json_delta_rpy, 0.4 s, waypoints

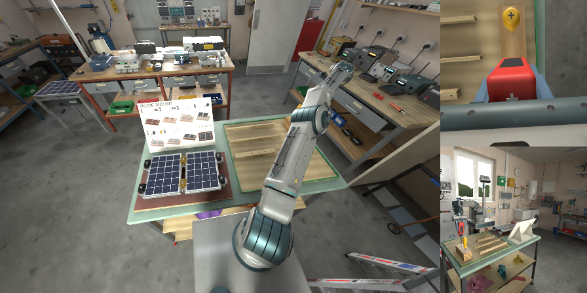R 618 -497 249, 25 -2 -97, 1 -100 2, 42. Base. Camera 1 136 737, 64 -11 -76, -17 -99 0

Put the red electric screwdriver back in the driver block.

{"arm": {"position": {"x": -0.3, "y": -0.4, "z": -10.0}, "rotation": {"roll": 0.6, "pitch": 0.4, "yaw": 0.3}, "grip": 0.29}, "base": {"forward": 0.1, "left": 0.0, "turn_left": 0.0}}
